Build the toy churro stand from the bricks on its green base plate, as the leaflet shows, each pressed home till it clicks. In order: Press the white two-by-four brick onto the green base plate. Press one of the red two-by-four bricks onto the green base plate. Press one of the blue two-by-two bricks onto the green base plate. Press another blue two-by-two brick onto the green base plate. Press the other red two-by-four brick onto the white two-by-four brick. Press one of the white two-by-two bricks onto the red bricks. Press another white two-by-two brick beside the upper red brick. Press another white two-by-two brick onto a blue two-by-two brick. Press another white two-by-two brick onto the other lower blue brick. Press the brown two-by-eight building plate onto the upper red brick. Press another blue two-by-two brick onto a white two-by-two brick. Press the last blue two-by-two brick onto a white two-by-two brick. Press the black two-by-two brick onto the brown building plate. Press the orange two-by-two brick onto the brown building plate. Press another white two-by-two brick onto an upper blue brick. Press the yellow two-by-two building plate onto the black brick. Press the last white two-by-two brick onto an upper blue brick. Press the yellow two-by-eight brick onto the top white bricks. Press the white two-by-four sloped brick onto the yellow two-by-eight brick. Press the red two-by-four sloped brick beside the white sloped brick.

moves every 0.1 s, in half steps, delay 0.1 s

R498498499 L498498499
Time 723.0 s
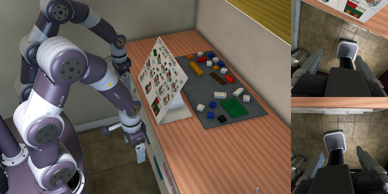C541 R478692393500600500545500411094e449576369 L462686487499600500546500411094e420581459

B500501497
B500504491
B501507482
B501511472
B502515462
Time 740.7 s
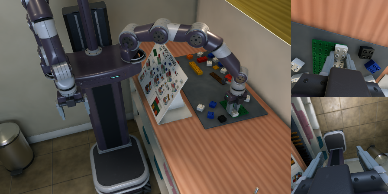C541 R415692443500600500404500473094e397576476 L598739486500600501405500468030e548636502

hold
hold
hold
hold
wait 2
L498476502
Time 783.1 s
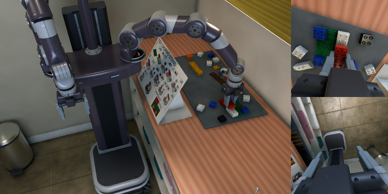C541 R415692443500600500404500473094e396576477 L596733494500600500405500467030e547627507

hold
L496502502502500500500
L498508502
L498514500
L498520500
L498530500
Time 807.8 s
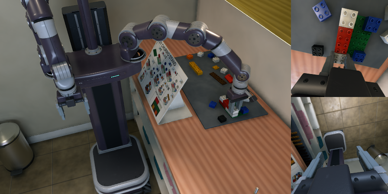C541 R415692443500600500404500473094e396576477 L599733483500600500595500532030e546634501

L498502500
L498506502
L498514502
L498520502
L498522502
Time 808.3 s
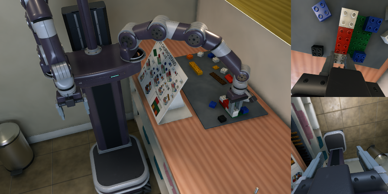C541 R415692443500600500404500473094e396576476 L599734483500600500595500532030e547635501

L496522502
L496520502
L496510502
L496500502
L496498502
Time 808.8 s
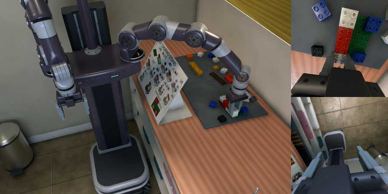C541 R415692443500600500404500473094e396576476 L599734483500600500595500532030e547635501

hold
hold
L496496502500500500510
L498496500500500500506
hold
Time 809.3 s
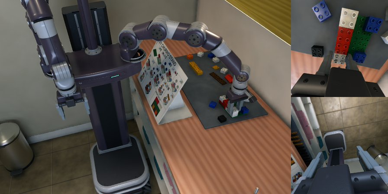C541 R415692443500600500404500473094e396576477 L599734483500600501595500532040e547634501

L498498500
hold
hold
L498474502500500500507
L498454508500502500500
L500454542502514498500
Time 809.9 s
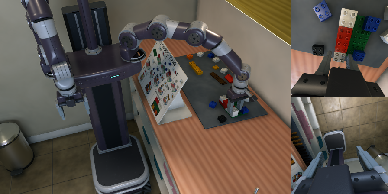C541 R415692443500600500404500473094e396576477 L599731483500600500595500532043e546633501

L499468578504526498500
L500480600504534498500
L500486608504536498500
L501490610506536498500
L500492608506536498500
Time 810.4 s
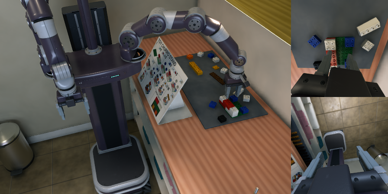C541 R415692444500600500404500473094e396576477 L599725505502600503600498507043e546623511

L500496608506536498500
L502500608506538498500
L502502608506538498500
L500502608506536498500
L502502608506536498500
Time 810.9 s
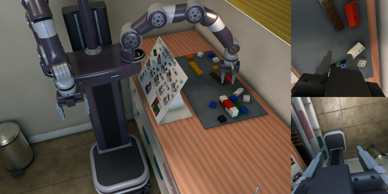C541 R415692443500600500404500473094e396576476 L600725533505600505596496473043e546620527

L503504610506536498500
L502504608506536498500
L502504606506536498500
L502504606506538498500
L500506608506538498500
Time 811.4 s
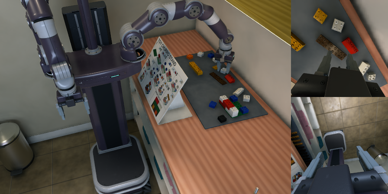C541 R415692444500600500404500473094e396576476 L601727561509599507582497443043e546622543

L502506608506536496500
L502508606506536496500
L502510606506536498500
L504510606506536498500
L504512604506536496500
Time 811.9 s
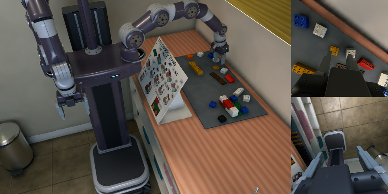C541 R415691444500600500404500473094e396576476 L601729589513599507559498419043e544630559

L502512598506534496500
L501514576506528498500
L500514550504518498500
L501508524502510498500
hold
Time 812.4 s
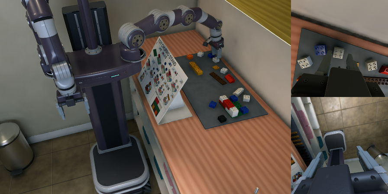C541 R415691444500600500404500473094e396576477 L602733609516599506538499407043e541644570

L500496498502500500500
hold
hold
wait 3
L500498496
hold
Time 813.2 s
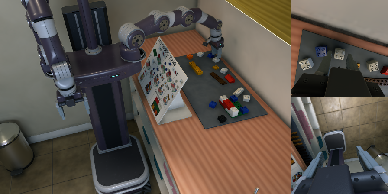C541 R415691444500600500404500473094e396576476 L602733609516598507537500407043e541645571

hold
hold
L498512498
L498526498
L498534498
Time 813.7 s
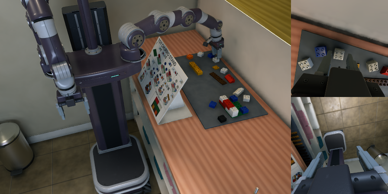C541 R415691444500600500404500473094e396576476 L602733609516598507537500407043e541646571

L498530498
L498518498
hold
hold
hold
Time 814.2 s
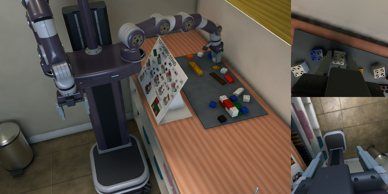C541 R415691444500600500404500473094e396576476 L602741609516598506537500407043e541653570

hold
L498498498500500500460
L498498498500500500460
L496498498500500500469
hold
hold
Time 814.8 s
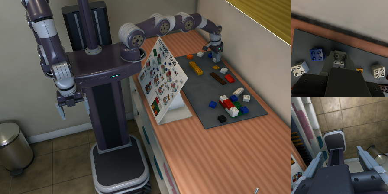C541 R415691444500600500404500473094e396576476 L602741609516598506537500407030e541653570

hold
L498472500
L500448494
L503442464
L503454426
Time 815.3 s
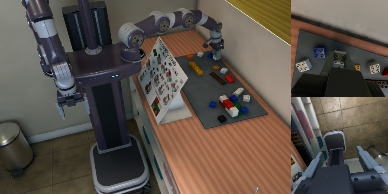C541 R415691444500600500404500473094e396576476 L602736609516598507537500407030e541647570

L506466400
L507478390
L509484386498502500500
L509486384
L507488384
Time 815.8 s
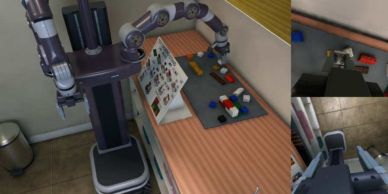C541 R415692444500600500404500473094e396576476 L605728582517598507537500407030e544630558

L507488384498502500500
L509490384
L509490384498502502500
L507492386
L509492386500502500500
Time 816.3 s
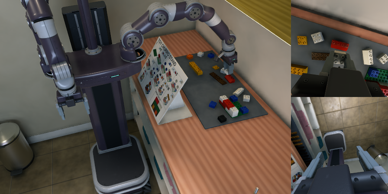C541 R415692444500600500404500473094e396576477 L608725552516598506535500406030e546623541

L509492386
L509492386498502500500
L509494386
L509494386498502500500
L507496388
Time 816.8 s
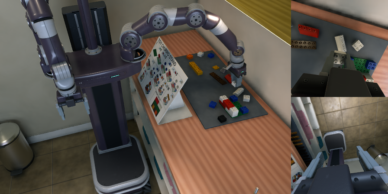C541 R415692443500600500404500473094e396576477 L611724522516599506534501406030e548623523

L507498388498502500500
L507500388498504500500
L508502394
L507504418
L504506446
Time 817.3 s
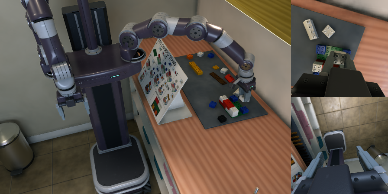C541 R415692443500600500404500473094e396576477 L614725493516599506533501405030e548630507

L501504474
hold
hold
hold
hold
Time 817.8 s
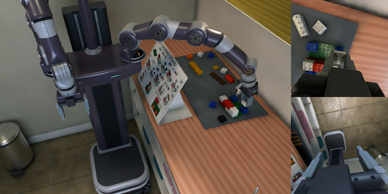C541 R415692443500600500404500473094e396576477 L615726488516599505532500405030e548634503

hold
hold
L496496504
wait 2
L498498502
hold
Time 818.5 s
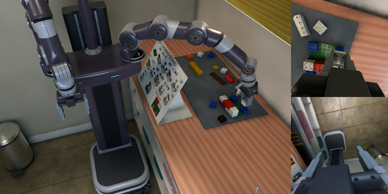C541 R415692443500600500404500473094e396576477 L614726488516599505532500405030e548634503

L498510502
L498530502
L498538502
L498524502
L498508502
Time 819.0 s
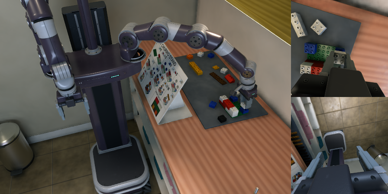C541 R415692443500600500404500473094e396576477 L615731488516599506532500405030e548639503

hold
hold
hold
L498498500
hold
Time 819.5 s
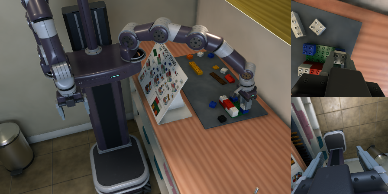C541 R415692443500600500404500473094e396576477 L615732489516599505532500405030e548640503

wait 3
L496498500
L498500500
L498502500
L498506502
L496510502
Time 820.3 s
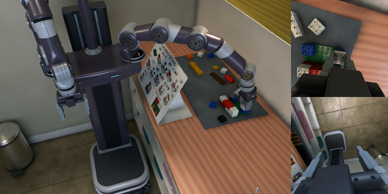C541 R415692443500600500404500473094e396576477 L615733488516599506532500405030e548640503

L496514502
L496522502500500500500
L496524502
L496522502
hold
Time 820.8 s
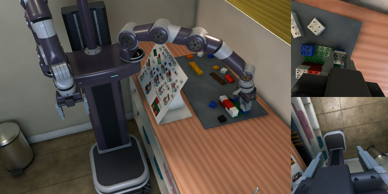C541 R414692444500600500404500473094e396576476 L615734488517598506532500405030e549642503

L496512502
L496502502
L496500502
hold
hold
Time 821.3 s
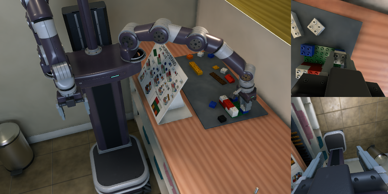C541 R415692443500600500404500473094e396576477 L615734488517598506532500405030e548641503

L496496502
L496496502500500500500
hold
L498496500
L498496500500500500510
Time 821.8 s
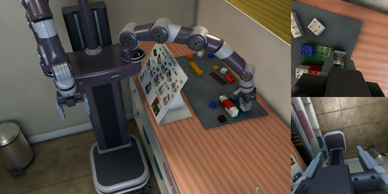C541 R415692443500600500404500473094e396576477 L615734488517598506532500405030e548641503

L498496500500500500506
hold
hold
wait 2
L496474502500500500507
L496452508
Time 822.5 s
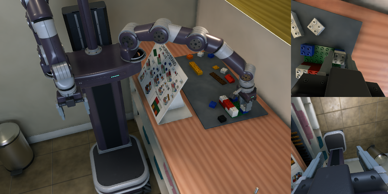C541 R415692443500600500404500473094e396576477 L615734488517598506532500405036e548641503

L496450538498494500500
L491468574498488502500
L490480596498484504500
L490490604498482504500
L492496604498482504500
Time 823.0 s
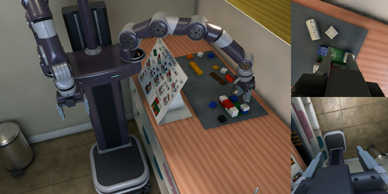C541 R415692443500600500404500473094e396576477 L614725501515599506539499408043e548630510

L490500606498482504500
L490502606498484504500
L490504604500484504500
L490506604500482504500
L490506604498482502500
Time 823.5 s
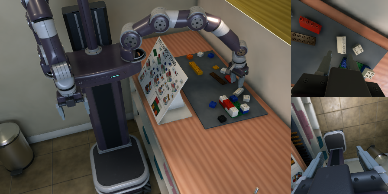C541 R415692443500600500404500473094e396576476 L612726528511599505553499415043e549627525

L490508604498482502500
L492508604500484502500
L492510602500484504500
L490512602498484504500
L490516600498484502500
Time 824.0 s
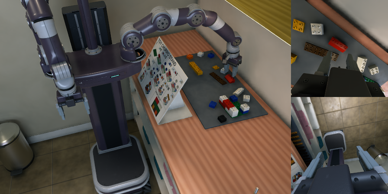C541 R415692444500600500404500473094e396576476 L610728555507600505565499424043e549631541

L492516594500484502500
L493516572500486502500
L494516548
L497510524500496500500
hold
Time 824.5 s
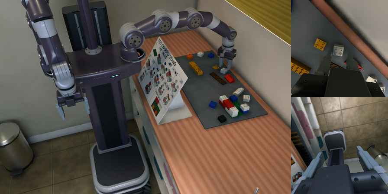C541 R415691444500600500404500473094e396576477 L608733576504600504574500433043e548641553

hold
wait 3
L498498498
hold
hold
hold
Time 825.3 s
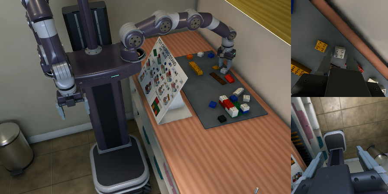C541 R415691444500600500404500473094e396576476 L608734577504600504574500433043e548642554

L498510500
L500524500
L500532500
L498530500
L498518500
